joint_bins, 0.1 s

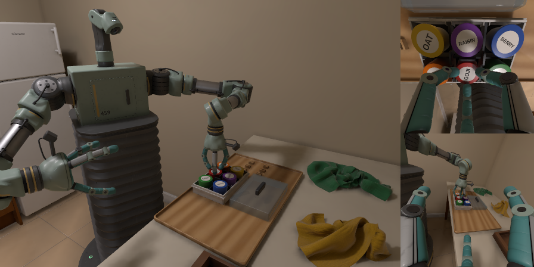R joints 42 40 -26 93 -75 92 -165, 472 -124 1065, -14 99 -7, 96 11 -27, 142, tips 0 -82 147, 71 41 147, -71 41 147. L joints 74 63 -83 127 -135 108 -6, 380 290 879, 0 0 -100, 81 -58 0, 35, tips 0 26 146, 22 -13 147, -22 -13 147. Torso joints 352. Base. Camera 1115 -216 1384, -80 48 -37, 52 86 -1

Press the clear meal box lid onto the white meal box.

128 128 128 128 128 128 128 255 128 128 128 128 128 128 128 128 128 129 127 128 122 129 127 123 68 128 128 128 126 129 128 128 128 128 128 128 128 128
